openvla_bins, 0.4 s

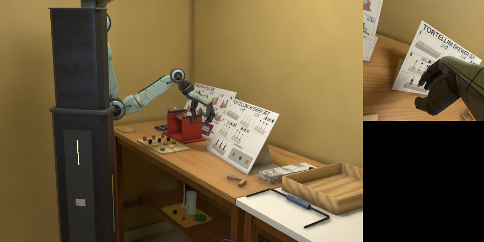R 102 -2 2235, 0 97 24, 100 0 -1, 30, tips 20 32 148, 30 82 149, 8 81 149, -13 49 79. Base. Camera 1523, 1 -97 -23

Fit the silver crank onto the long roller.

152 158 64 127 149 133 76 128 126 128 128 129 129 128 129 129 128 128 128 128 128 128
